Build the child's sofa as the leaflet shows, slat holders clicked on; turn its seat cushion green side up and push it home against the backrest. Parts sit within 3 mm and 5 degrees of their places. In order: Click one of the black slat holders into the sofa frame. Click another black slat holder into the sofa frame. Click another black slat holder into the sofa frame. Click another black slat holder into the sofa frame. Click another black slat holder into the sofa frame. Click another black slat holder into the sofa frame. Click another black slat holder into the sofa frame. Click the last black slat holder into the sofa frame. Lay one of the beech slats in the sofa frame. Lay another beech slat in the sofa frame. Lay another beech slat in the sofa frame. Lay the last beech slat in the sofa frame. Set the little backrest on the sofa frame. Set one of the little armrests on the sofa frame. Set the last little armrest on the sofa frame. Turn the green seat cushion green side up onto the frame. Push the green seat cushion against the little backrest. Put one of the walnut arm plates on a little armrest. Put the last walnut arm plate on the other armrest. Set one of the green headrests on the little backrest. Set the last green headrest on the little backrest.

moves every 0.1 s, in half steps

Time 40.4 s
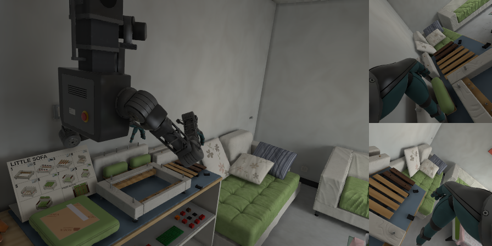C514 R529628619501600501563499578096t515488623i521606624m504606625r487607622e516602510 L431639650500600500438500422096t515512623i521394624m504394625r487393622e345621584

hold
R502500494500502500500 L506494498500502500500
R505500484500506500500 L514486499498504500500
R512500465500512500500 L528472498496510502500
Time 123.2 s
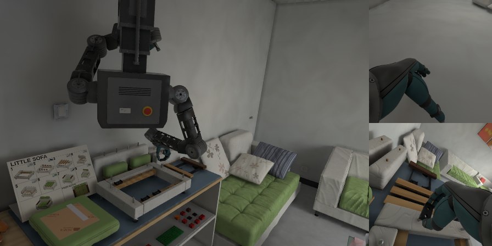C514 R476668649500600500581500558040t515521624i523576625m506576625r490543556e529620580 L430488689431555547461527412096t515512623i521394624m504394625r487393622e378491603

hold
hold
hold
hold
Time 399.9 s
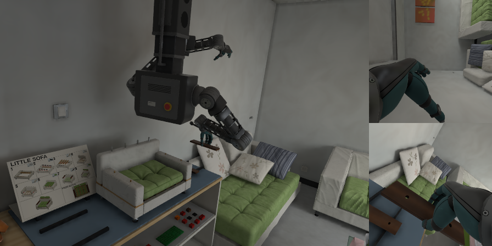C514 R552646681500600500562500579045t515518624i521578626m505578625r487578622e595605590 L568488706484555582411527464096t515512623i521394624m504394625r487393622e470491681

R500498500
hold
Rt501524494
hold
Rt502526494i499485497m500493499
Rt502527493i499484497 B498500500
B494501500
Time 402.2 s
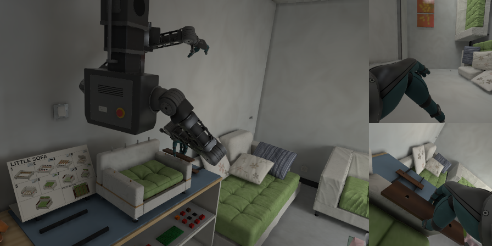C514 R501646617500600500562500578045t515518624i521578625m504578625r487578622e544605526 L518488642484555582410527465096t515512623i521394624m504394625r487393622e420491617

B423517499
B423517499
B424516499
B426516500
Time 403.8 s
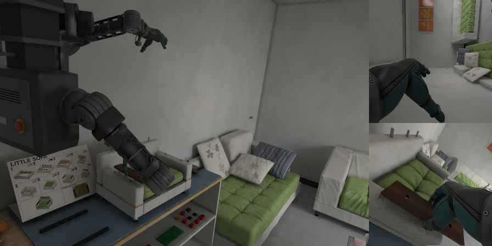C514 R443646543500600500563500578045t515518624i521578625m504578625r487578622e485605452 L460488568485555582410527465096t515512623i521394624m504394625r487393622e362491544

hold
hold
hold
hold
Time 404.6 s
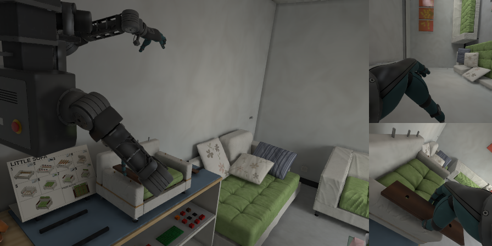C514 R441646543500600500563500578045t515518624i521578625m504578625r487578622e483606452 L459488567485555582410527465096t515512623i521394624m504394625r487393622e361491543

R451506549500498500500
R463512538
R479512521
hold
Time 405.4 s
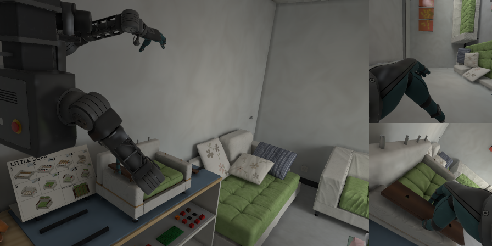C514 R433648551500600500562500578045t515518624i521578625m504578625r487578622e476610461 L459488567485555582410527465096t515512623i521394624m504394625r487393622e361491543

R482514501500496500500
R484520501500496500500
R494520500
R500522498
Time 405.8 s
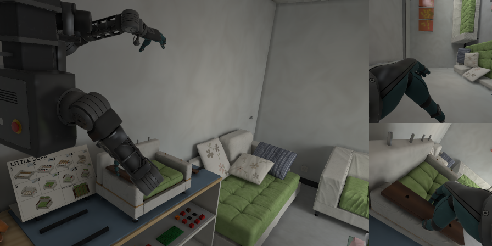C514 R430652551500600500561500580045t515518624i521578625m504578625r487578622e474611461 L459488567485555582410527465096t515512623i521394624m504394625r487393622e361491543

R500524500e502500498
R500522500
R502514500
R500506500
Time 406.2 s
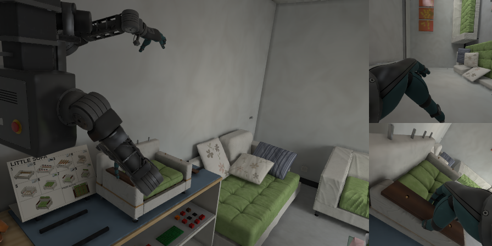C514 R431655551500600500561500579045t515518624i521577625m504578625r487578622e474611461 L459488567485555582410527465096t515512623i521394624m504394625r487393622e361491543

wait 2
Rt500513498i500493499m500497499r500499500
R500500500t500501500i500500501m500500501r500500501
Rt500498500i500502500m500502500r500502500
Rt500496500i500504500m500504500r500504500
Rt500492500i500507500m500508500r500507499
Rt500492500i500506500m500506500r500505500
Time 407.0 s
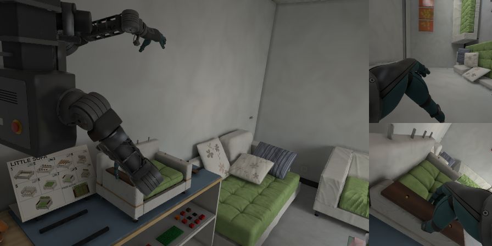C514 R431655551500600500561500580057t515512625i521583626m504584625r487583622e474611461 L459488567485555582410527465096t515512623i521394624m504394625r487393622e361491543

Rt500496500i500502500m500502500
hold
hold
R500486500
R502472500
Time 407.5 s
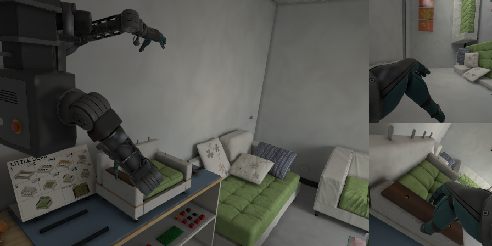C514 R430654551500600500561500580060t515509625i521584626m504584625r487584622e475611461 L459488567485555582410527465096t515512623i521394624m504394625r487393622e361491543

R515458509
R535458518500502500500
R562468532
R579486541500504500500
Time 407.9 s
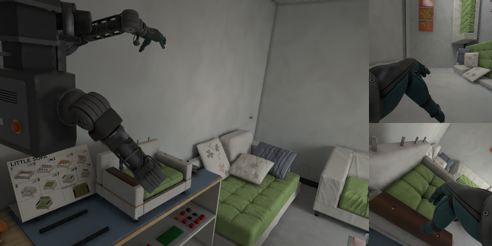C514 R439647555500600500561500579060t515509625i521584626m504584625r487584622e477609462 L459488567485555582410527465096t515512623i521394624m504394625r487393622e361491543

R591494546e530472508
R587498546500504500500e528472508
R572498537
R548500525500502500500
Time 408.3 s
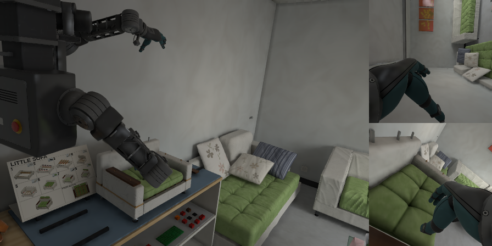C514 R455646564500600500563500577060t515509625i521584626m504584625r487584622e482604463 L459488567485555582410527465096t515512623i521394624m504394625r487393622e361491543

R525500512
hold
R500500500
hold
hold
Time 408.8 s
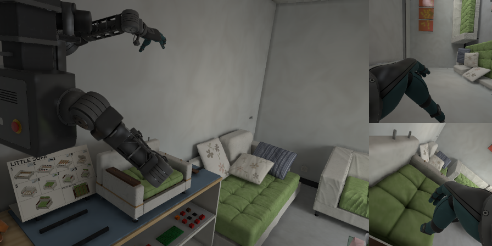C514 R457646565500600500563500577060t515509625i521584626m504584625r487584622e483603464 L459488567485555582410527465096t515512623i521394624m504394625r487393622e361491543

B502499500
B507498502
B515497504
B523495507
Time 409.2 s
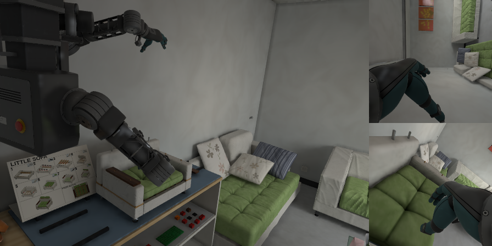C514 R458646567500600500563500578060t515509625i521584626m504584625r487584622e485603466 L460488569484555582410527465096t515512623i521394624m504394625r487393622e362491545

B531493509
B539492511
B546490513
B552487515
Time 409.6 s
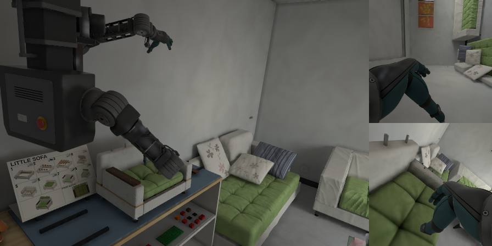C514 R465646584500600500560500580060t515509625i521584626m504584625r487584622e494603481 L467488586482555582412527462096t515512623i521394624m504394625r487393622e369491557

B558485517
B563484518
B567483519
B569480520
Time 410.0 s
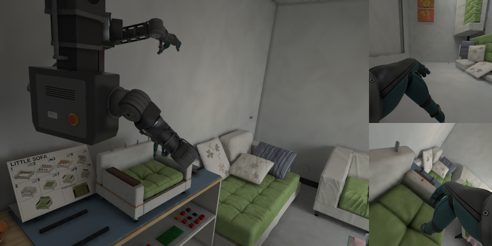C514 R476646609500600500556500583060t515509625i521584626m504584625r487584622e510603507 L478488611477555580414527457096t515512623i521394624m504394625r487393622e381491576

B571478521
B573477521
B574476521
B573475521
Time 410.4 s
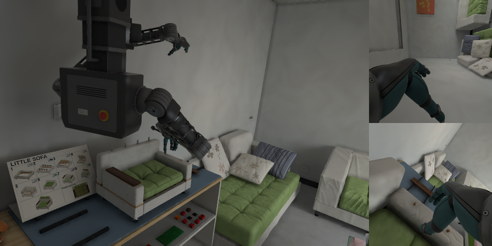C514 R489646637500600500551500586060t515509625i521584626m504584625r487584622e528603538 L491488640473555579416527452096t515512623i521394624m504394625r487393622e396491599

B571474521
B568474521
B565474520
B561475518
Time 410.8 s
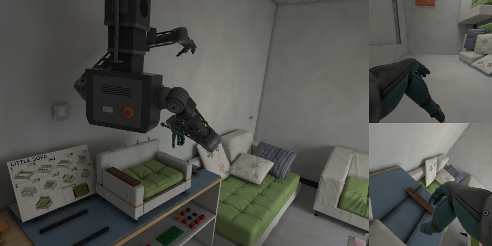C514 R501646664500600500546500589060t515509625i521584626m504584625r487584622e546603567 L503488667468555577419527448096t515512623i521394624m504394625r487393622e410491621

B556476517
B551477516
B545479514
B538482512
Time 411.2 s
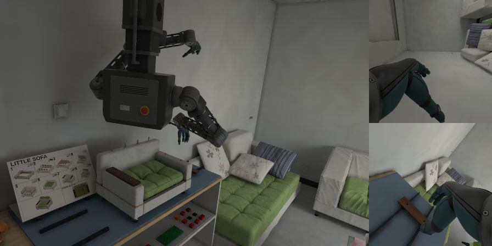C514 R510646684500600500542500591060t515509625i521584626m504584625r487584622e559603590 L511488687465555576421527444096t515512623i521394624m504394625r487393622e421491637

B531485509
B524488507
B517491505
B509495503
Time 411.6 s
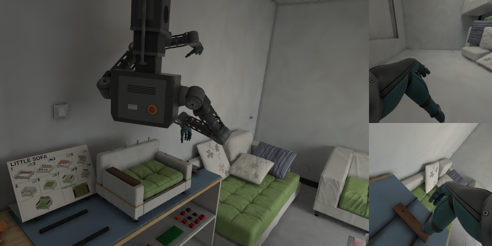C514 R514646693500600500541500591060t515509625i521584626m504584625r487584622e566603602 L515488696464555575423527443096t515512623i521394624m504394625r487393622e427491646

hold
hold
hold
hold
hold
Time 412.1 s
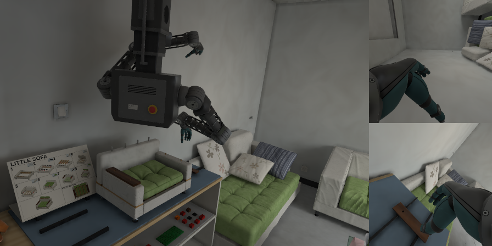C514 R514646693500600500541500591060t515509625i521584626m504584625r487584622e566603603 L515488695464555575423527443096t515512623i521394624m504394625r487393622e427491646

R502516502500502500500
R506536504500506500500
R511566509500510500500
R515590513500514500500
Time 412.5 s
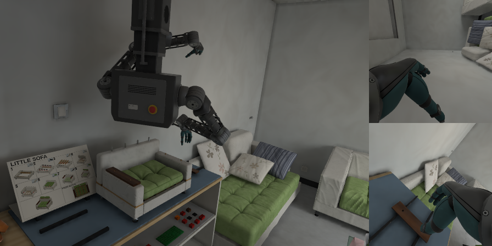C514 R515652694500600500544500590060t515509625i521584626m504584625r487584622e564605602 L515488696464555575423527443096t515512623i521394624m504394625r487393622e427491646

R519608515500516500500
R517614517500516500500e464522504
R519614517500516500500e461520509
R521612517502518500500e455520513
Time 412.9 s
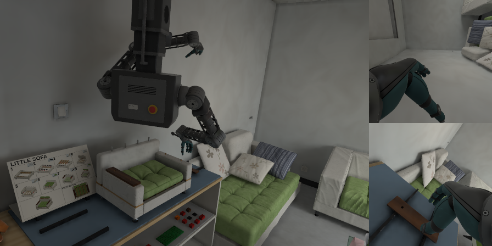C514 R519675698500600500554500584060t515509625i521584626m504584625r487584622e557610603 L515488696463555575423527443096t515512623i521394624m504394625r487393622e427491646

R517610513500516500500e451522513
R513600511500514500500e451518517
R509572511
R508546507502506498500
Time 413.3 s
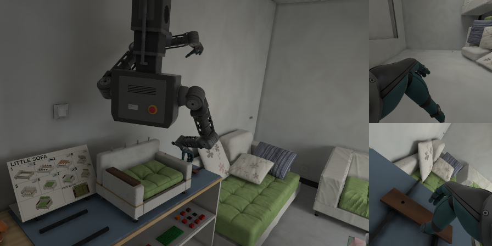C514 R521694700500600499561501579060t515509625i521584626m504584625r487584622e548613606 L515488696463555575423527443096t515512623i521394624m504394625r487393622e427491646

R504522502
hold
hold
hold
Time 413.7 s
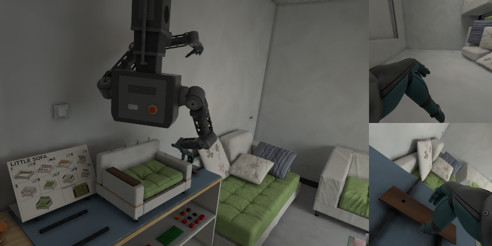C514 R522697701500600500562500578060t515509625i521584626m504584625r487584622e546614606 L515488696464555575423527443096t515512623i521394624m504394625r487393622e427491646

R500514500
R498530500
R496536500500500502500
R496528500
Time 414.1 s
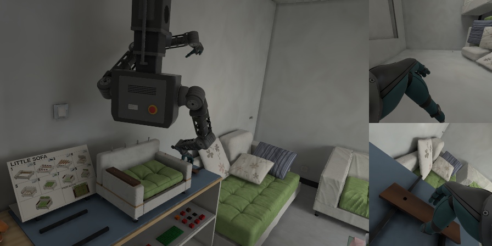C514 R521702701500600500562500578060t515509625i521584626m504584625r487584622e543614607 L515488696463555575423527443096t515512623i521394624m504394625r487393622e427491646

R502516500
hold
hold
Rt500506500i500495500m500494500r500494500
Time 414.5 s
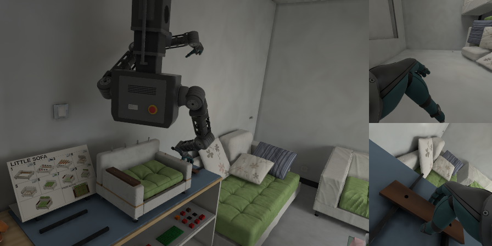C514 R522704701500600500562500578060t515509625i521584626m504584625r487584622e542615607 L515488696464555575423527443096t515512623i521394624m504394625r487393622e427491646

Rt500504500i500499500m500499500
Rt501518498i500491499m500495499
Rt500504500i500495500m500495500r500495500
Rt500499500i500495500m500495500r500495500
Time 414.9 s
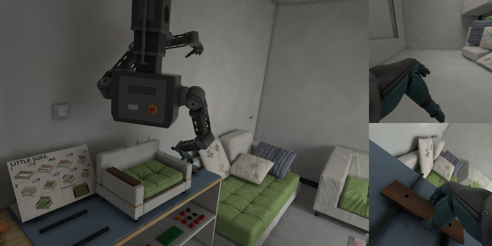C514 R522704701500600500562500578047t516517624i521579625m504579625r487578622e542615607 L515488696464555575423527443096t515512623i521394624m504394625r487393622e427491646

Rt500505500m500500501r501498499
R498500500t501525495i500489498m500497499r501497499
Rt503541487i499482496m500492497r501496499
Rt504542485i499478495m500489497
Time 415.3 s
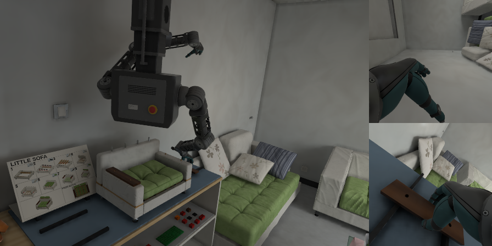C514 R522704701500600500562500578044t516519624i521578625m504578625r488578622e542615607 L515488696464555575423527443096t515512623i521394624m504394625r487393622e427491646

Ri499476494m500487497
Rt502537487m500488497
Rt501534489i500478496m500489498
Rt500530491i500481496m501491498r500496499
Rt500525493i500484497m501492498
R500494500t499520495i500487498m501494499r500497500
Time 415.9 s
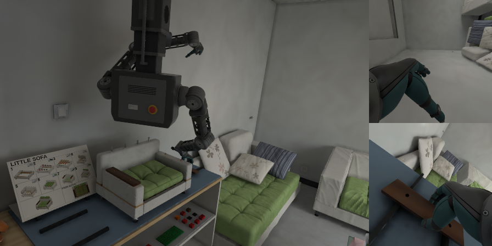C514 R522704701500600500562500578044t517519624i520578625m504578625r487577621e542615607 L515488696464555575423527443096t515512623i521394624m504394625r487393622e427491646

R500484500t498518496i500488498r500498500
R498468498t498518496i500489498m500495499
R492450493t499519496i500488498
R487430487t501523495i500487498m500494499e537492484
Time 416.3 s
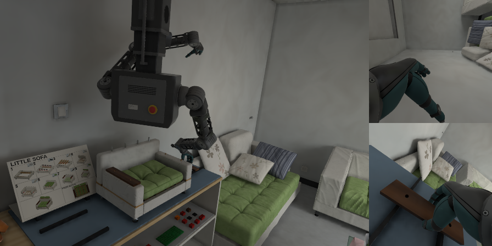C514 R521698700500600500562500578045t515518624i521578625m504578625r487578622e545614605 L515488696464555575423527443096t515512623i521394624m504394625r487393622e427491646

R479416481500498500500t501528493i500484497m500492498r500496499e541490483
R476406476t502530492i500483497e537490482
R470404472e531492484
R468404472
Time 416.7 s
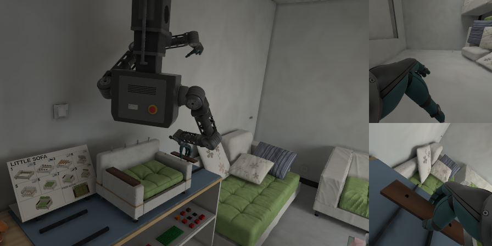C514 R516680695500600501562500579044t515519624i521578625m504578625r487578621e553612602 L515488696464555575423527443096t515512623i521394624m504394625r487393622e427491647

R468404472
R468402472498498500500
R468402470t501528492i500484497r500497500
R472408472e512490507
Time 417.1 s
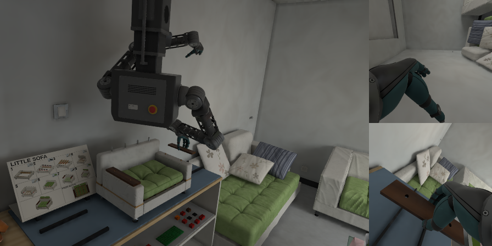C514 R509658688500600500561500579044t515519624i521578625m504578625r487578622e556611600 L515488696464555575423527443096t515512623i521394624m504394625r487393622e427491647

R474418476500498500500
R479436483
R485454489t501527493
R490474493
